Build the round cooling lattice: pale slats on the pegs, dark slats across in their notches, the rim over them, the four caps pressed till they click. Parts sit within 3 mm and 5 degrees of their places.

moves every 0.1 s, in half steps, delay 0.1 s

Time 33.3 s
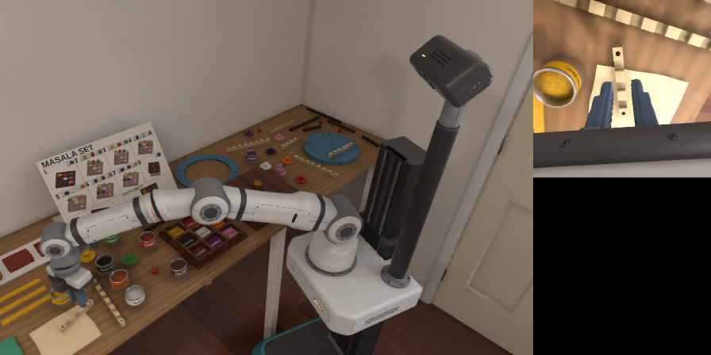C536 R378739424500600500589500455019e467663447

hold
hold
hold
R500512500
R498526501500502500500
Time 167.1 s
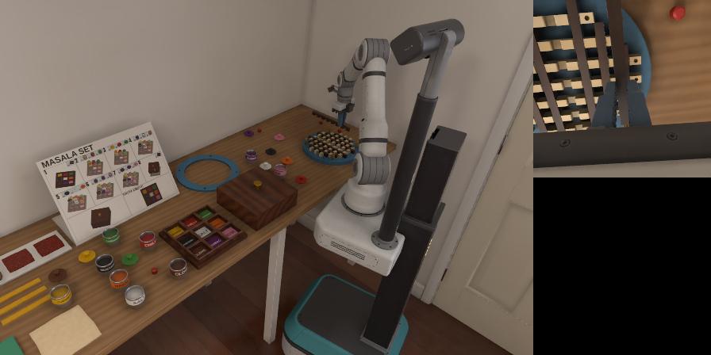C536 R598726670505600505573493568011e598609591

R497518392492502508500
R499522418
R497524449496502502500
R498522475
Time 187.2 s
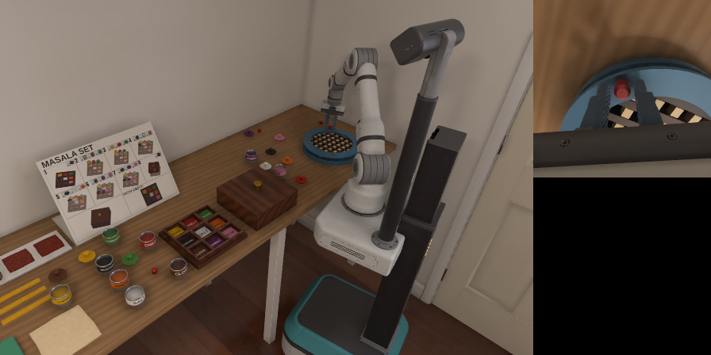C536 R589738690499600500595500469026e594626613

R499472513500504500500
R494462542500524500500
R488462568500546500500
R485474587500562500500
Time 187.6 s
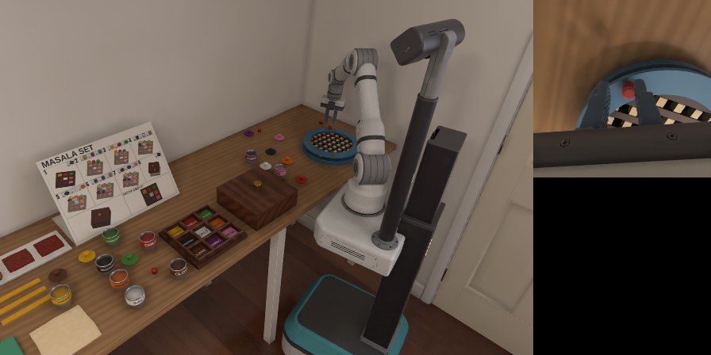C536 R587731698500600500588500453026e594628615

R485488591500570500500
R485502591500574500500
R484514590500572500503
R486530578500562500500
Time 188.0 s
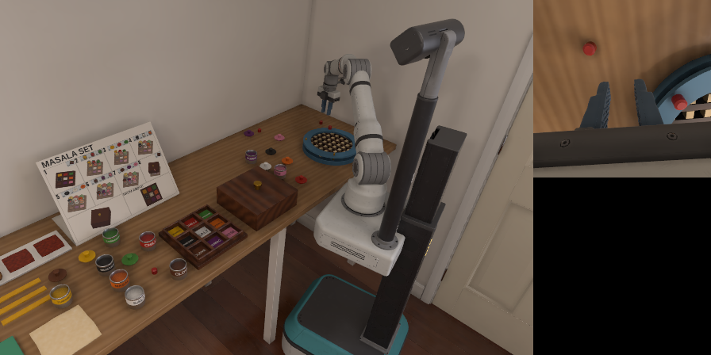C536 R584731717500600499554500416026e592645627

R490540563502548499500
R494540537502528499500
R498530516503512501500
R500514504
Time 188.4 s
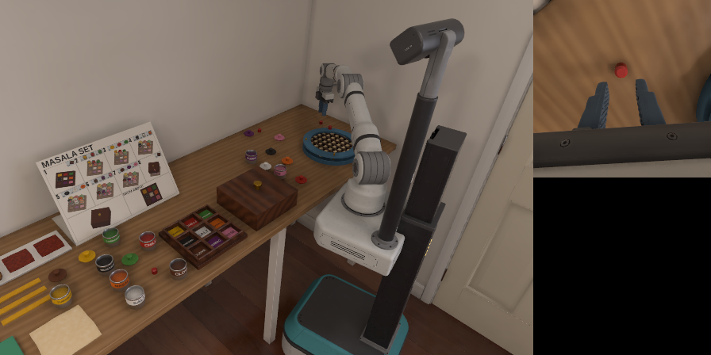C536 R583738725500600500533500405029e591660634

hold
R500500500500500500500
hold
R502502499
R502514499
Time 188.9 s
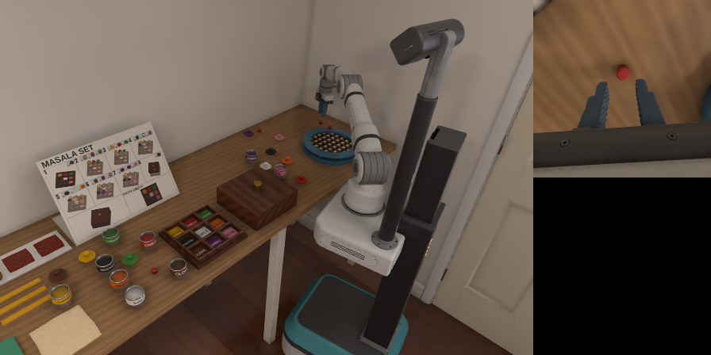C536 R583739725500600500532500405029e591660634

R502528499
R502542499
R502548499
R500542500
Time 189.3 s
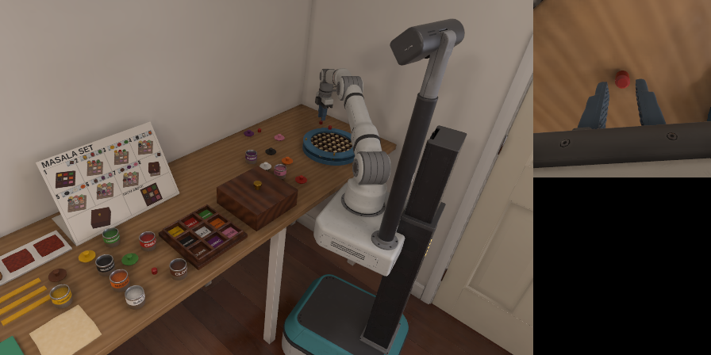C536 R583747725500600500532500405029e591663635

R500528500
R500512500
hold
hold
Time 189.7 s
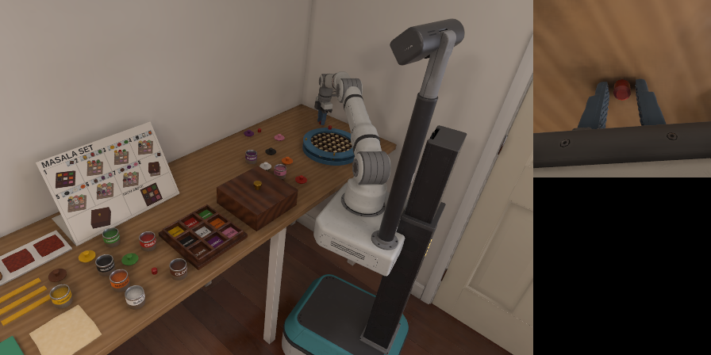C536 R583751725500600500532500405029e591664636

R500500500500500500471
R500500500
hold
hold
hold
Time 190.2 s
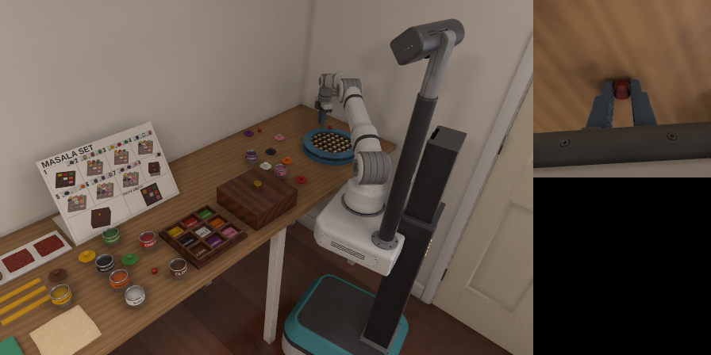C536 R583751725500600500532500405017e591665636

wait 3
R500486500
R500468500
R500438500
R499418492
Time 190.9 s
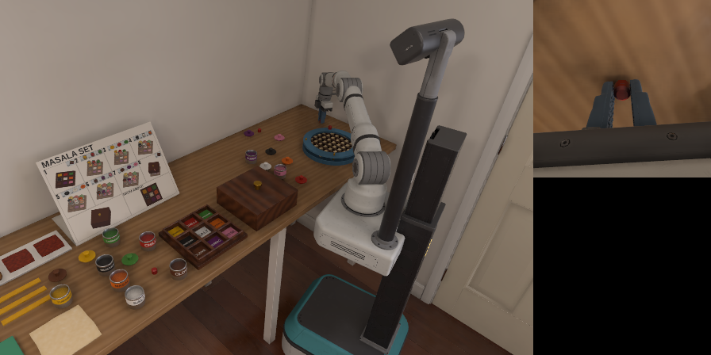C536 R583746725500600500532500405017e591662635

R487414464
R472426431500502500500
R460452404500506500500
R455476391498506501500
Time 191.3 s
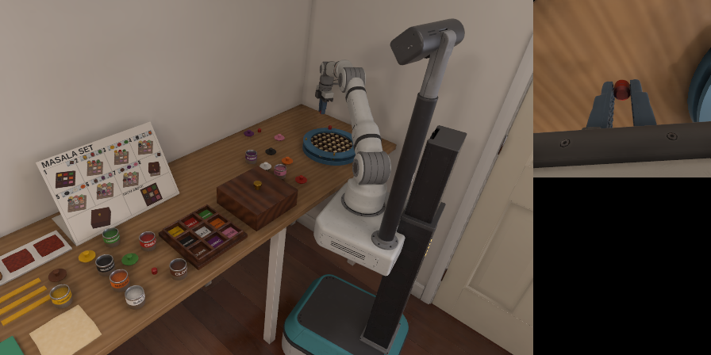C536 R579730716500600501531501405017e589641624

R454492385497506499500
R454498385497508499500
R454500383498508501500
R453502385498508501500
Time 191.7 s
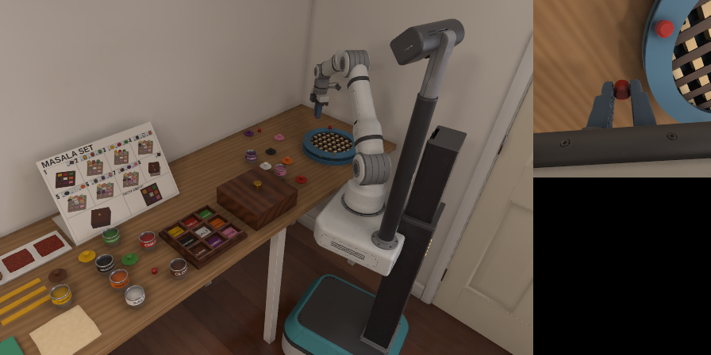C536 R570728693500600500526500404017e585623609

R453502387498508501500
R456506393498506501500
R463508409500504500500
R471510428
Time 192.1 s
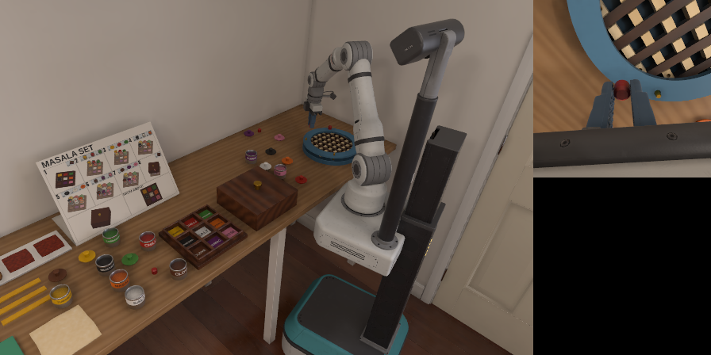C536 R560729670500600500522500402017e582614596

R482512453498502501500
R491514474
R496510491
hold
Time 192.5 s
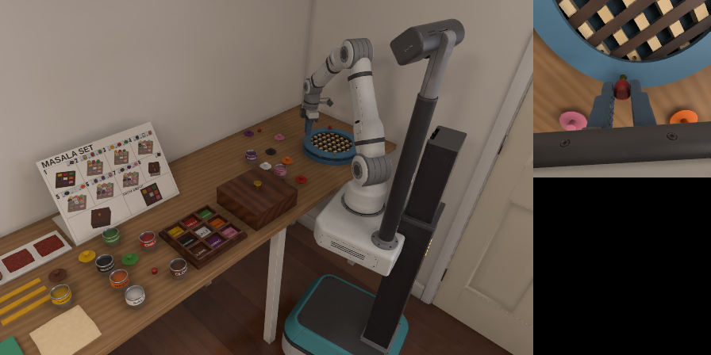C536 R557732661500600500521500402017e581612593

hold
hold
R501510502
R499518503501500497500
R499522503
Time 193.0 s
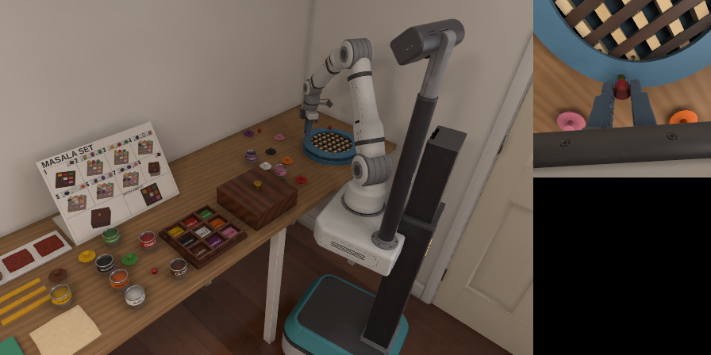C536 R556733661500600500521500402017e580613594

R500520500
R502518499
R500518500
R500516500
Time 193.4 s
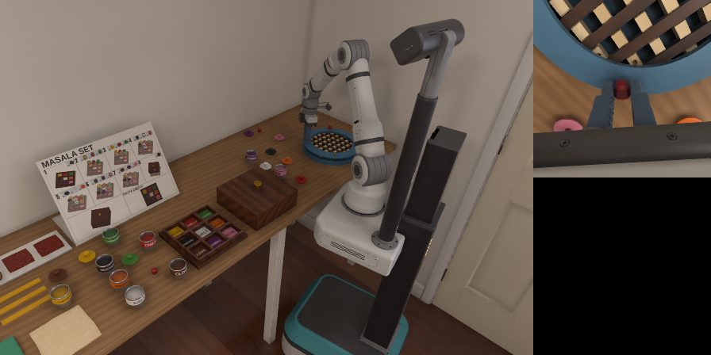C536 R556737661501600500521500402017e579615596

R500514500
R500512500
hold
hold
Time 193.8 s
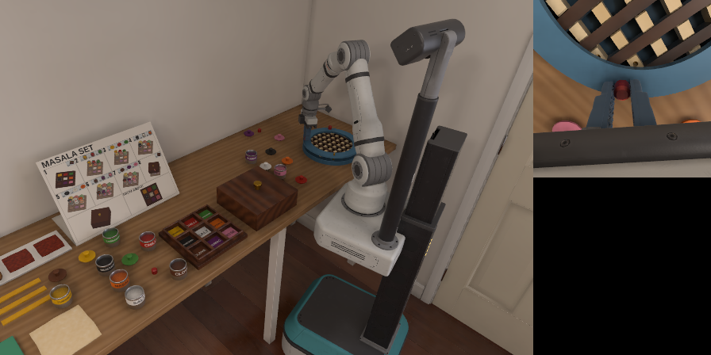C536 R556738661500600500521500402017e579615597

R500504500
R500498500
R500496500
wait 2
R500496500500500500510
R500496500500500500509
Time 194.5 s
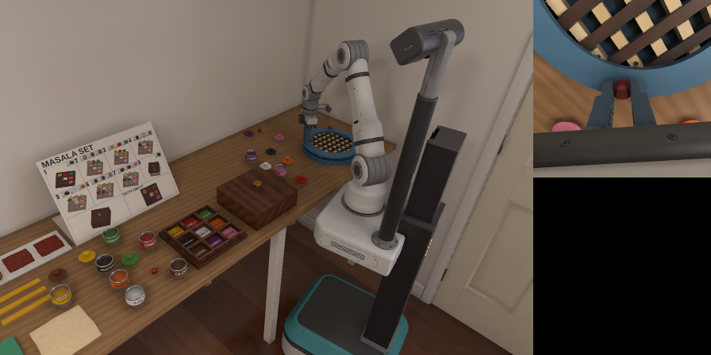C536 R556738661500600500521500402017e579615597

hold
hold
hold
hold
hold
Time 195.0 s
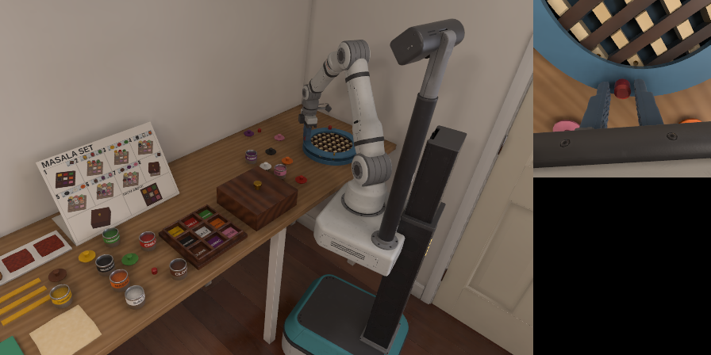C536 R556738661500600500521500402026e579615596

hold
R498488501
R490474507
R468464521500496500500
R441464539500490500500
R416474554498486501500
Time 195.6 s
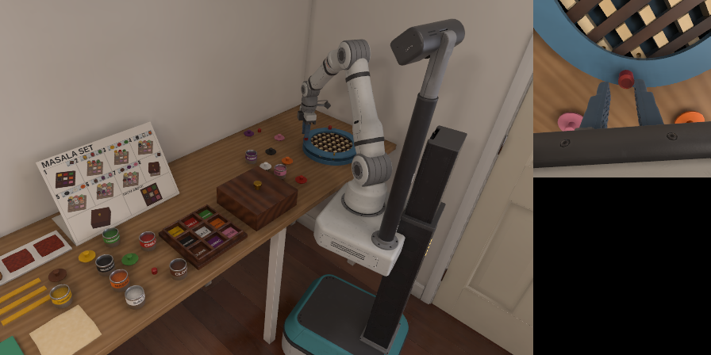C536 R552732664500600500522500403026e577615596

R405484563500482500500
R400494565500478500500
R398498566501476502500
R396502567501476502500
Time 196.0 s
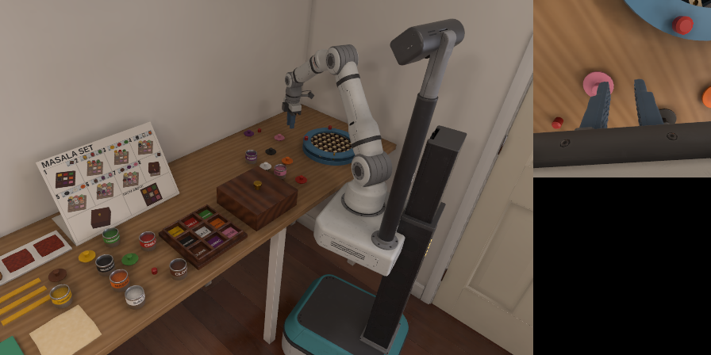C536 R532729677501600500536499407026e567626605

R399504568501476502500
R400510565500478500500
R409518561500482500503
R426530550501486502500
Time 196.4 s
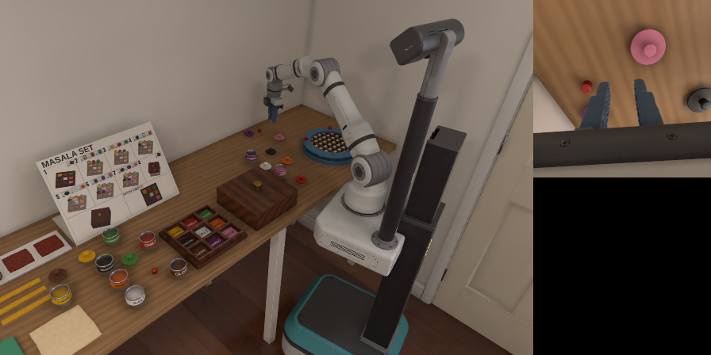C536 R511731691501600499550499414026e554646615

R446536536501490502500
R469534520
R489526509503498501500
R499512503
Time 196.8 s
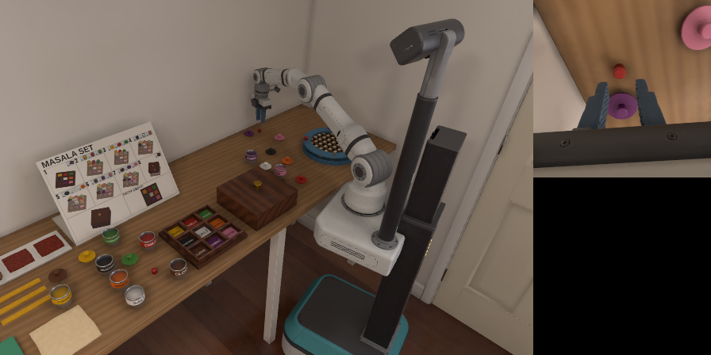C536 R501738697501600499555499417029e549659620

hold
R500500500
hold
R502502499
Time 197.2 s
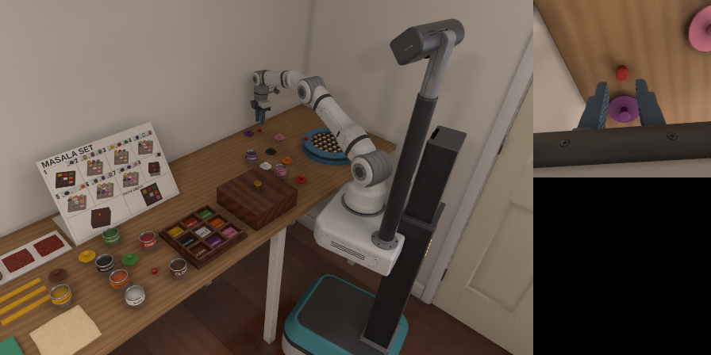C536 R501739697500600500556500417029e550659620

R502512499
R500526500
R501542502
R500550500
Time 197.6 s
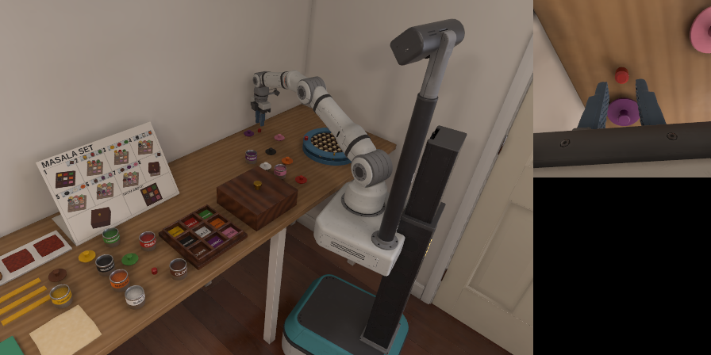C536 R501743697500600500556500417029e549661620

R502542499
R500526500
R500512500
hold
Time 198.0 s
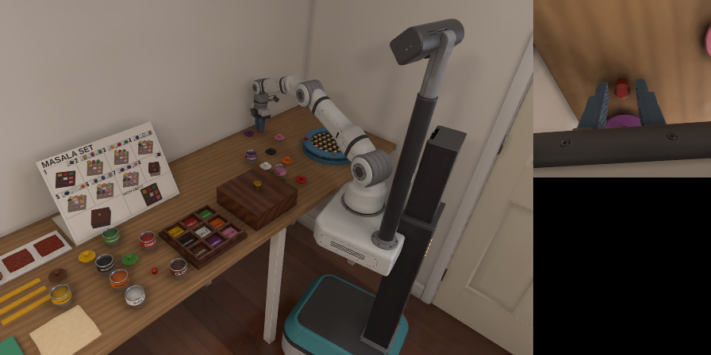C536 R501750697500600500556500417029e549663621

hold
R500498500500500500471
hold
hold
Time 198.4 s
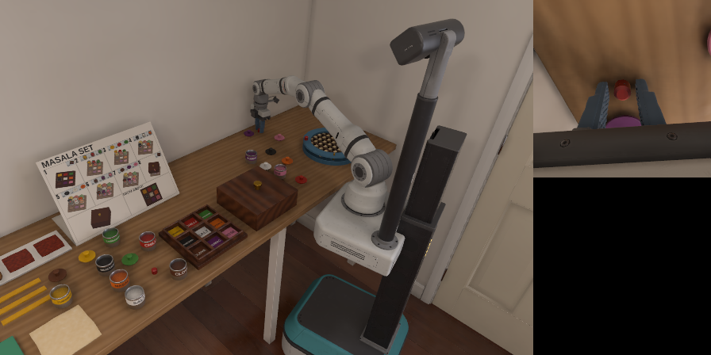C536 R501751697500600500556500417021e549664621

hold
hold
hold
R502484499
R502464499
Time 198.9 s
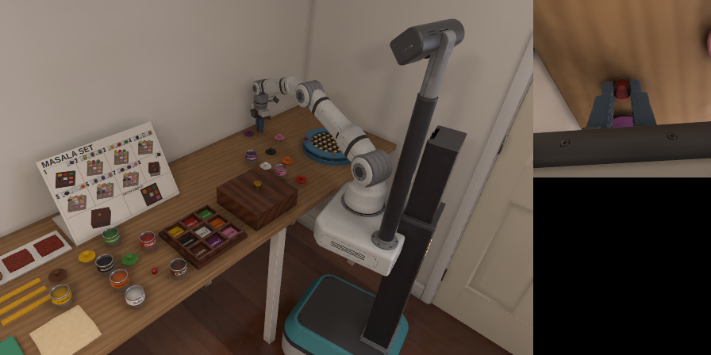C536 R501750697500600500556500417017e549663621

R504430498
R513406494
R549410483500502500500
R589434470500506500500
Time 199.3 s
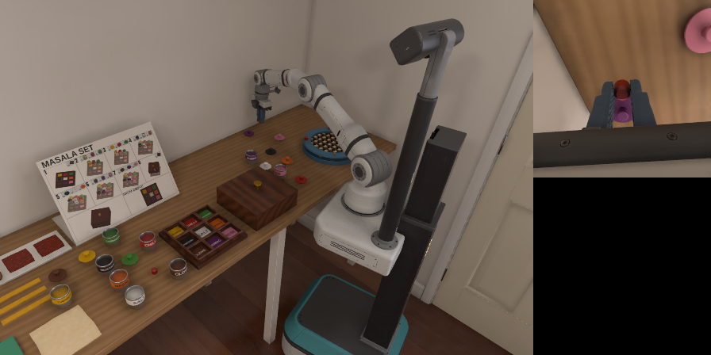C536 R505734696500600501555500417017e552651618

R618462460500510500500
R625482457497512499500
R626496454497512499500
R627500456499512498500
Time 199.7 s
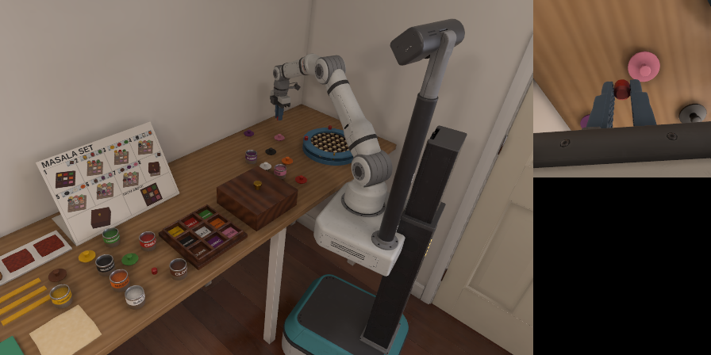C536 R530728687500600500549500413017e567630610

R629500455499514498500
R627500456499514498500
R627500456500516500500
R628500458500516500500
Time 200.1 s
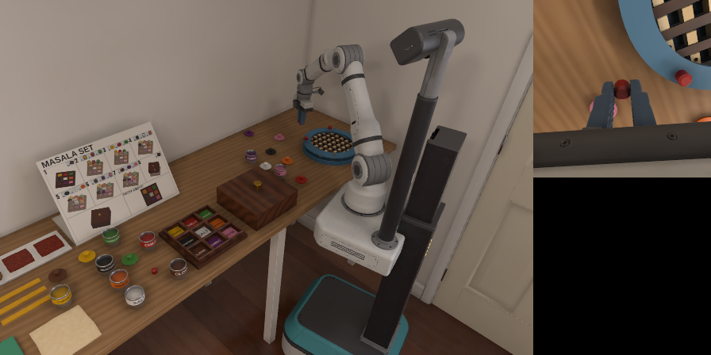C536 R557729678500600501539501408017e580619602

R628498458499514498500
R628500458499514498500
R627500456499514498500
R627500456499514498500
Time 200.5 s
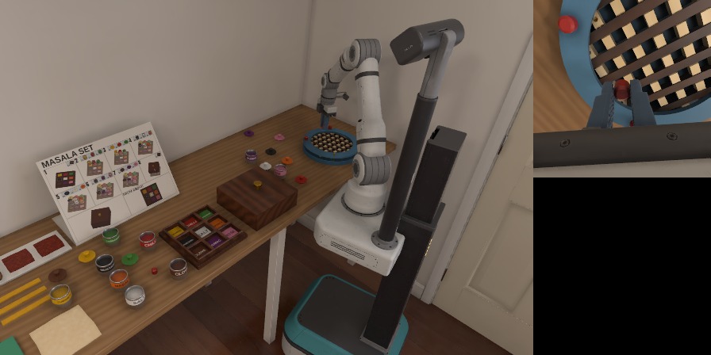C536 R584728669500600500529501404017e593611595

R624502459499512498500
R620504461499510498500
R607508465499508498500
R588510471500506500500
